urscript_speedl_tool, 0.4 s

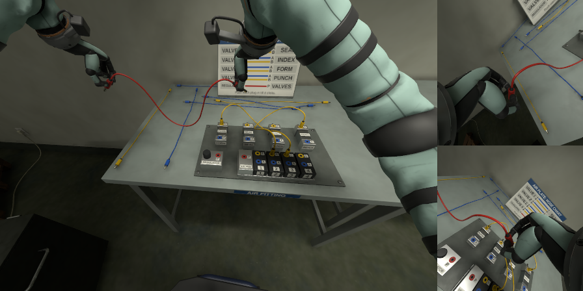R 43 168 356, -9 100 0, 1 0 100, 3, tips 14 28 90, 15 48 92, 5 38 52. L -305 167 392, -2 99 -16, 3 -16 -99, 3, tips 15 -27 90, 15 -49 92, 5 -38 53. Base. Head 9 33. Camera 421, -2 72 69, 100 3 0

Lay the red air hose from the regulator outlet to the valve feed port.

speedl(in_tool([-0.017, -0.028, 0.032, -0.02, 0.51, 0.00]), a=5) # right
rq_move(255) # right
set_thumb([0.000, 0.000, 0.000]) # right
set_index([0.000, 0.000, 0.000]) # right
set_middle([0.000, 0.000, 0.000]) # right
speedl(in_tool([0.164, 0.041, 0.040, 0.03, 0.43, 0.27]), a=5) # left
rq_move(255) # left
set_thumb([0.000, 0.000, 0.000]) # left
set_index([0.001, 0.003, -0.004]) # left
set_middle([0.000, 0.000, 0.000]) # left
set_base([0.000, 0.000, 0.000])
set_head([0.00, 0.00])
